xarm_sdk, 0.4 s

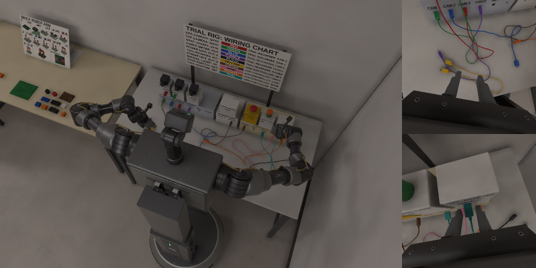R 638 -390 172, 51 0 -86, -1 -100 0, 30. L 391 341 209, 34 -16 -93, -42 -91 0, 36. Base. Camera -403 -300 1874, 44 18 -88, 36 -93 -1
right.set_servo_cartesian([638.2, -389.7, 172.0, -179.8, -30.3, -0.7])
right.set_gripper_position(231)
left.set_servo_cartesian([391.2, 341.1, 209.2, -180.0, -22.0, -25.0])
left.set_gripper_position(276)
base.move(0.0, 0.0, 0.0)

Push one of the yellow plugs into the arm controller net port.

right.set_servo_cartesian([614.1, -383.3, 173.3, -180.2, -30.6, 0.1])
left.set_servo_cartesian([391.8, 341.5, 208.6, -180.0, -21.9, -25.0])
